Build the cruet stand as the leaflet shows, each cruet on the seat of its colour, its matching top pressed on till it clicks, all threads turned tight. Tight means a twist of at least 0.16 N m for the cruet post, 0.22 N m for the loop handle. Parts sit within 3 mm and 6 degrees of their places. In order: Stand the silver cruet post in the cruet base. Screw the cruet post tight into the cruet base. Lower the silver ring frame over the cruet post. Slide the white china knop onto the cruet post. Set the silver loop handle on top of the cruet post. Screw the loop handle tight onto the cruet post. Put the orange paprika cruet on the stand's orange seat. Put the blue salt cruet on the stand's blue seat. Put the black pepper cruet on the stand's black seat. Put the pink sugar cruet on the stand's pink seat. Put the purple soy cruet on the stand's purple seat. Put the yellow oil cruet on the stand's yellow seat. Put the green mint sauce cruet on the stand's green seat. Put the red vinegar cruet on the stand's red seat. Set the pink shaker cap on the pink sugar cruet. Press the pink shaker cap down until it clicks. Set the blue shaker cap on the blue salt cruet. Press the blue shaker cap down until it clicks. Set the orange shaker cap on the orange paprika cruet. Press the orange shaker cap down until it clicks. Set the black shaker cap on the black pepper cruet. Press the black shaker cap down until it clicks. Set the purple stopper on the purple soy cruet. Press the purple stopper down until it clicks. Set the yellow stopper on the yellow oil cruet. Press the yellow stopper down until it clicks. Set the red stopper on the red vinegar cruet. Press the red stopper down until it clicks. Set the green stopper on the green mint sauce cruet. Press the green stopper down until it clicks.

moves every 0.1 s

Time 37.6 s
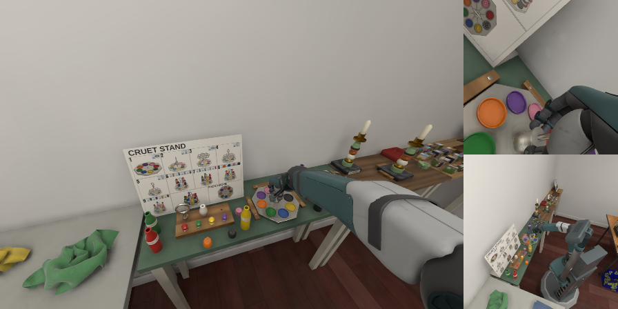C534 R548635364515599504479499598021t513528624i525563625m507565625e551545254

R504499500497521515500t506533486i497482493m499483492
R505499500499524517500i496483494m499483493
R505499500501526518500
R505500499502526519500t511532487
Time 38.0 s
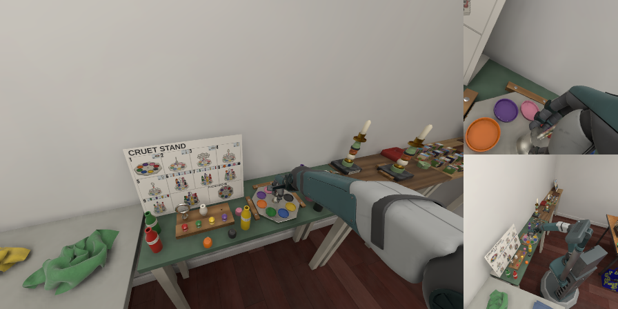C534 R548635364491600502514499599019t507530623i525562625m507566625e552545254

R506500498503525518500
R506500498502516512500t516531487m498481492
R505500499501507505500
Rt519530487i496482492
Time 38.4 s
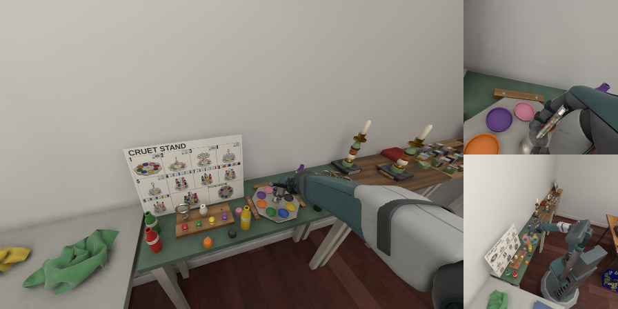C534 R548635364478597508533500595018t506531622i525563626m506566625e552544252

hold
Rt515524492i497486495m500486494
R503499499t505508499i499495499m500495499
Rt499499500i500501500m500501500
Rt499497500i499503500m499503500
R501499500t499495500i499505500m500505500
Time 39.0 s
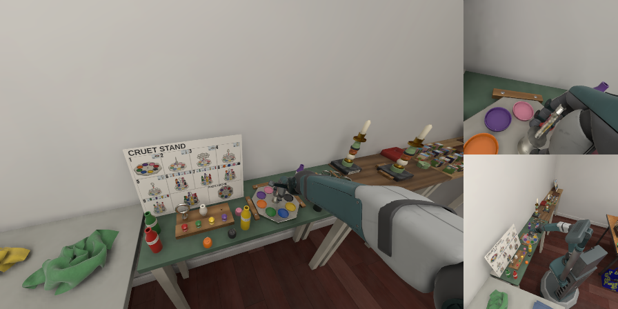C534 R549635363477597508533500594024t506528623i525566626m506568625e552544252

R501499500t504488501i500512499m500512500
R501498500t507490501i499512499m501507500
R501492499t507493501i499507499
R500484500t505498501i499501500m500499500
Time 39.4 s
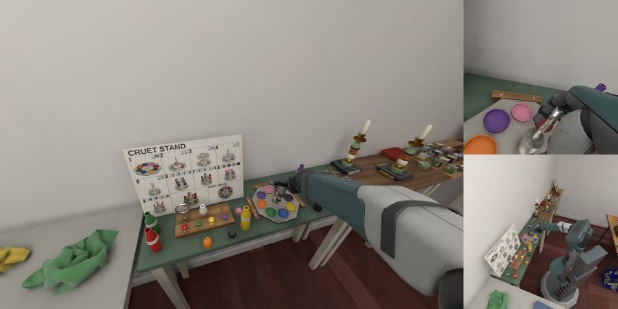C534 R549632363478597508533500594044t512518624i524577625m506576625e552544251

R501479500t503500501m500499500
R503478501500500499500
R511478503500500498500i500499500
R521479505500501497500t501500500
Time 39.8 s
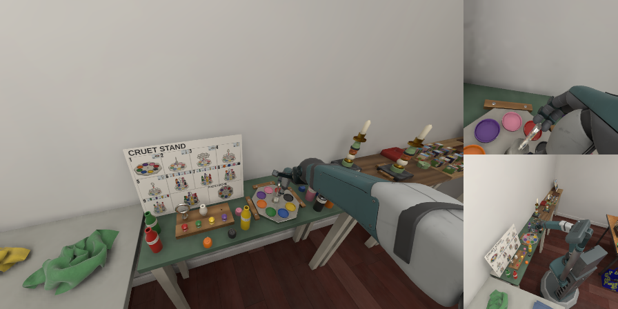C534 R552623364479598508533499594042t514518625i524576625m506576625e552544248

R533481509500501496500
R542483512499502495500
R547487514499502494500
R549490515499502494500
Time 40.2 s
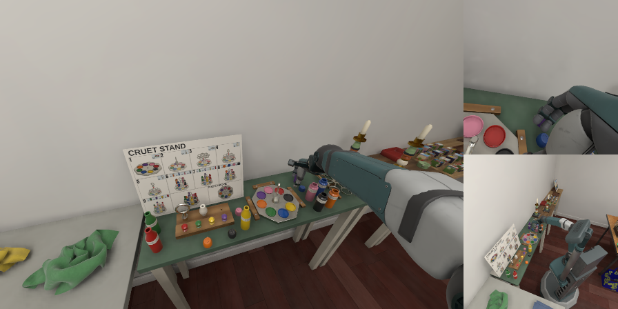C534 R570616369487599507536498593042t515518625i524576625m506576625e554544252

R550494516499502494500
R551497517499502495500
R551500516499502495500
R551501516499502495500
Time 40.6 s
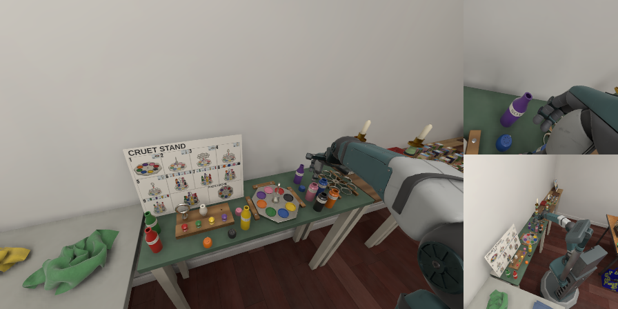C534 R591615376494600505538497592042t515518625i524575625m506576625e560547261

R550503517499501495500
R550506517499501495500
R549509517499501495500
R549511517499501496500
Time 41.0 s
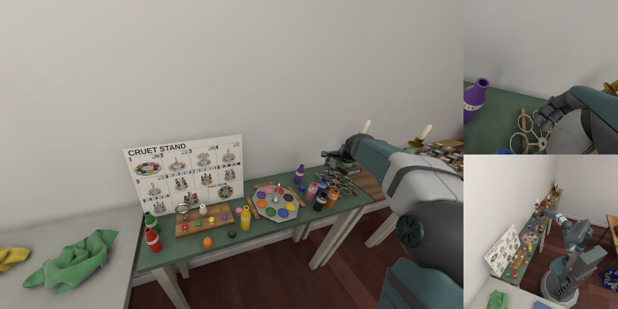C534 R612618384501600503540497592042t515518625i524575625m506576625e568554272

R548515517499501496500
R546519516499501496500
R540523514500501497500
R533525511500501497500
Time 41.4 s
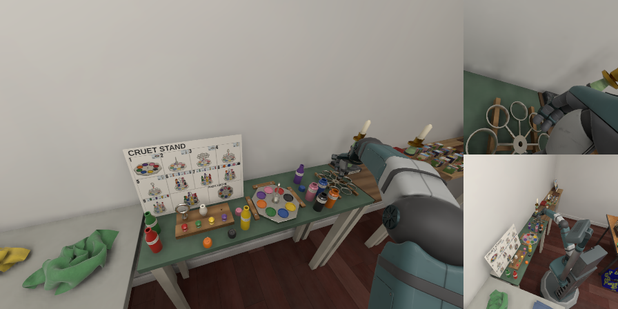C534 R630627391506600501541497591042t515518625i524575625m506576625e577564283

R522523507
R511519504
R504511501
hold
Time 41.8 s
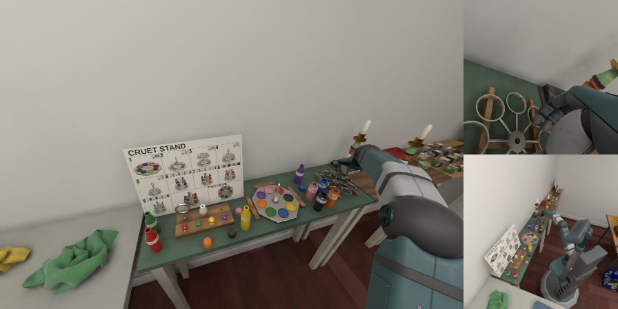C534 R635634392507600501541496591042t515518625i524575625m506576625e581568287

hold
hold
R499505500500499499500
R497510501499498499500
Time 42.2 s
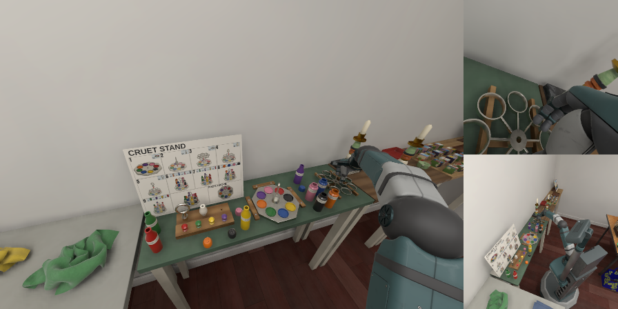C534 R634635392508600501540496592042t515518625i524575625m506576625e581568287

R496513502499498499500
R497514501
R498514500
R499512500
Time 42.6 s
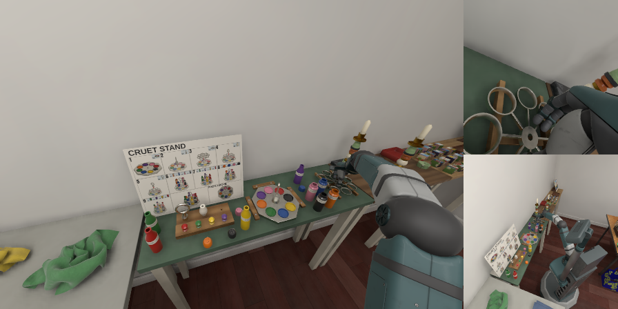C534 R633641392508600500539497592042t515518625i524575625m506576625e581569288

R499507500
R500502500
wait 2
Rt500505500i500495500m500495500
hold
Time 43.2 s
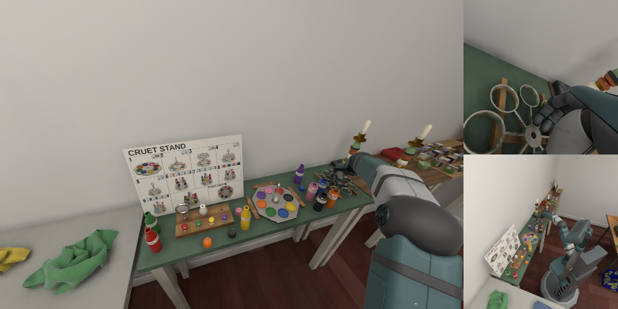C534 R633642392508600500539497592041t515519625i524575625m506575625e581570288

Rt500505500i500495500m500495500
R500500500t500505500i500495500m500495500
Rt500505500i500495500m500495500
Rt500505500i500495500m500495500
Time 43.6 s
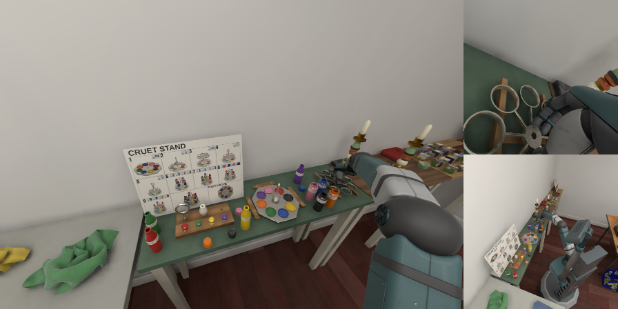C534 R633642392508600500539497592028t515525625i524568625m506568626e581570288

Rt500500499i500495500m500495500
Ri499500500m500497500
Rt501508498i499497499m500498499
Rt501515497i499496499m500496498
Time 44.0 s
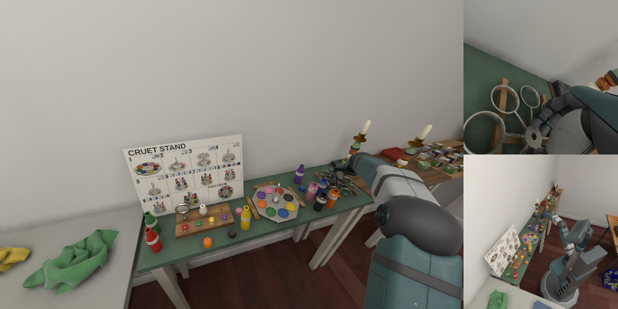C534 R633642392508600500539497592025t515526624i524566625m506565626e581570288

Rt502519496i499493498m500494497
Rt501516496i499492498
R500495500i499491498m499493497
R500486500
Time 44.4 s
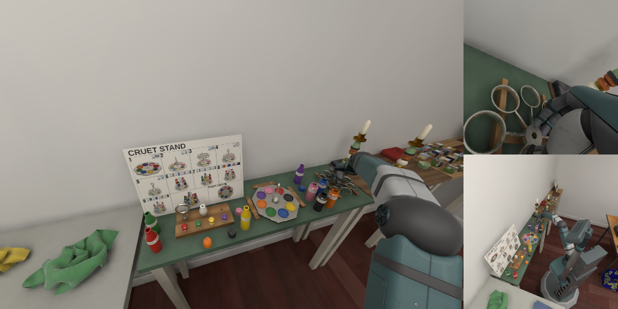C534 R633641392508600500539497592022t515528624i524566626m506564625e581569288

R497474500500499500500
R493462499
R487457498500498500500
R479458496500497500500
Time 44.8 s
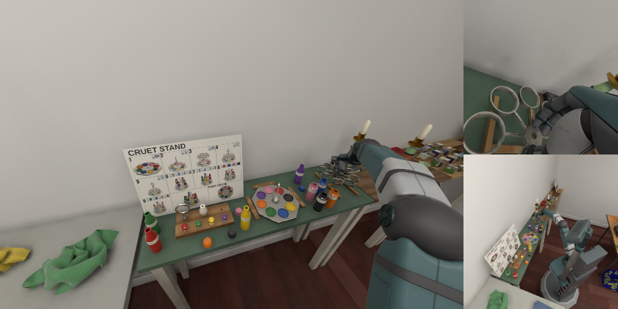C534 R629626392508600500537497593022t515528624i524566626m506564625e578566286

R470464494500496500500
R462470491500495500500
R456475490500494500500
R453480488500493500500
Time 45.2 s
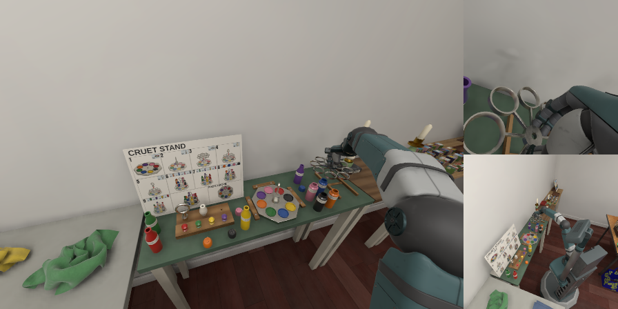C534 R613614388509600501529496596022t515528624i524566626m506564625e571558278

R452485487500493500500
R451487485500493500500
R451489485500493501500
R451490483499493501500
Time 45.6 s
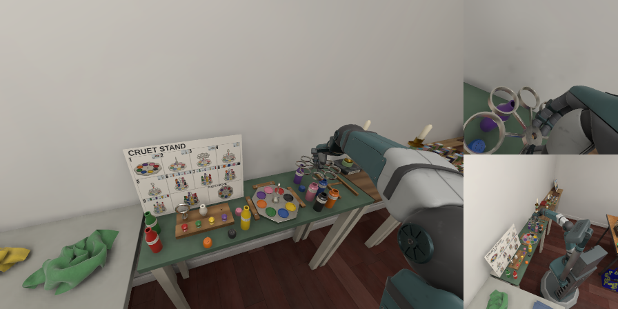C534 R593609382508600503519496598022t515528624i524566626m506564625e562550268

R451491482499492500500
R451492482500492500500
R451493481500492501500
R451495480499492501500
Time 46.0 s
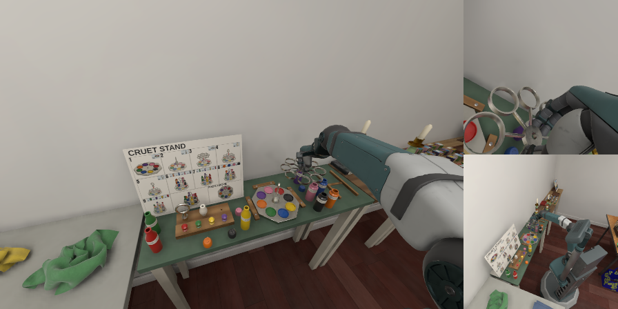C534 R572606374508600503507496600022t515528624i524566626m506564625e556546257

R451497480499491500500
R453500480500491500500
R459504482500492500500t500515496
R467509486500494501500
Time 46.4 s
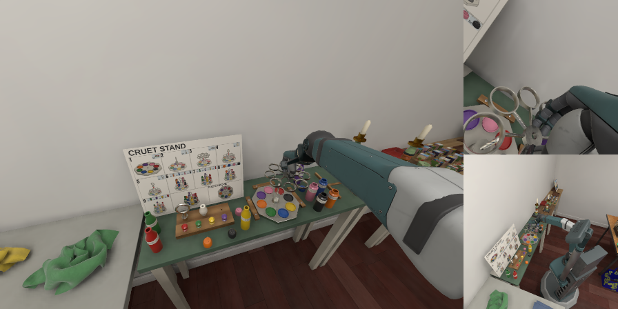C534 R555607366508600504494496600022t515528624i524566626m506564625e552543248

R477514492499496501500
R487516495
R494513498500499500500
hold
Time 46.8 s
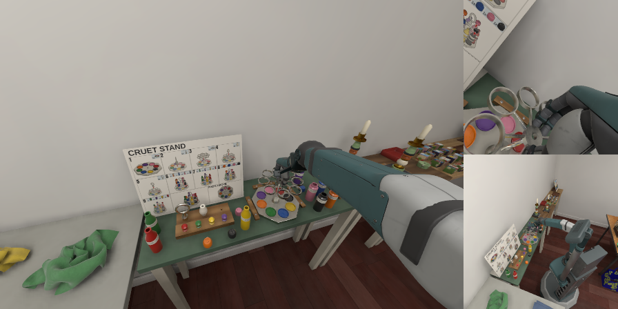C534 R550613364507600504491496600022t514528624i524566626m506564625e552543247

R499501500
hold
hold
R500499499500503502500
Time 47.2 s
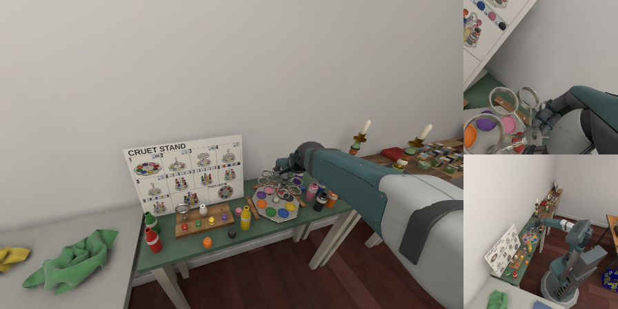C534 R550613364507600504492496600022t514528624i524566626m506564625e552543247

R500500498500505504500
R500500499500504503500
hold
hold
hold
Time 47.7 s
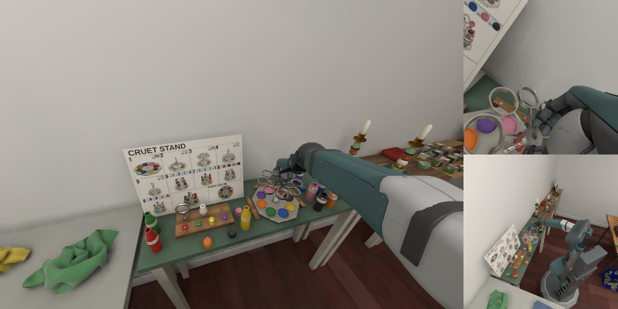C534 R549614364504600504496496600022t514528624i524566626m506564625e552543246

R500500499
R500502499
R500502500
R500502500
